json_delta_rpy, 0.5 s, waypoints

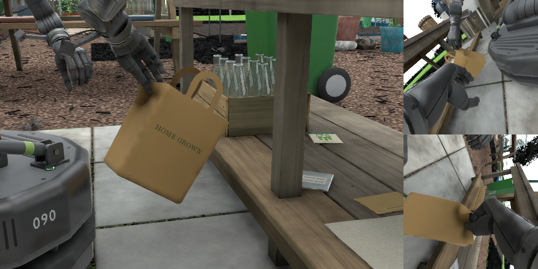R 339 -224 369, 38 -39 -84, 71 71 0, 0, tips 20 40 125, 17 52 126, 5 41 122, -12 47 122, -28 49 109. L 428 118 329, -11 -32 -94, 32 89 -34, 44, tips 15 -17 124, 21 -76 125, 4 -76 125, -12 -77 122, -28 -78 109. Camera -448 -853 550, 81 51 -28, 53 -85 -1

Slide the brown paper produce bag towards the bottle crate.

{"right": {"position": {"x": -16.7, "y": -6.6, "z": -48.0}, "rotation": {"roll": 15.5, "pitch": 14.7, "yaw": 2.1}, "thumb": {"thumb_x": -2.1, "thumb_y": 23.1, "thumb_z": -9.8}, "index": {"index_x": 2.5, "index_y": -15.9, "index_z": -5.9}, "middle": {"middle_x": 0.0, "middle_y": -0.2, "middle_z": 0.3}, "ring": {"ring_x": 0.0, "ring_y": 0.7, "ring_z": -0.1}, "little": {"little_x": 0.4, "little_y": 0.6, "little_z": 0.0}}, "left": {"position": {"x": -0.3, "y": -0.2, "z": -0.3}, "thumb": {"thumb_x": 0.1, "thumb_y": 0.5, "thumb_z": 0.2}, "index": {"index_x": 0.0, "index_y": 0.2, "index_z": 0.2}, "middle": {"middle_x": 0.0, "middle_y": 0.1, "middle_z": 0.0}, "ring": {"ring_x": 0.0, "ring_y": 0.2, "ring_z": 0.0}}}
